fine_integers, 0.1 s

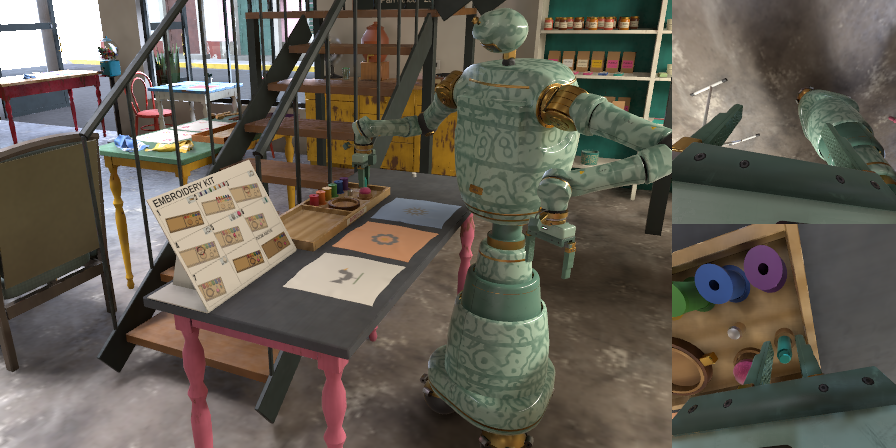R 261 -497 889, -1 -1 -100, -84 -55 1, 32. L 259 402 891, 0 0 -100, 0 -100 0, 110. Base. Camera 1385 1355 1520, -45 -83 -35, -88 48 -2
26148,-49673,88906,27551,-14878,-72,3155,25881,40159,89072,-31413,-5,9,11000,0,0,0

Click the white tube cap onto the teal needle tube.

25820,-49799,91775,27553,-14863,-62,3155,25869,40157,89082,-31413,-3,5,11000,-3,-5,0
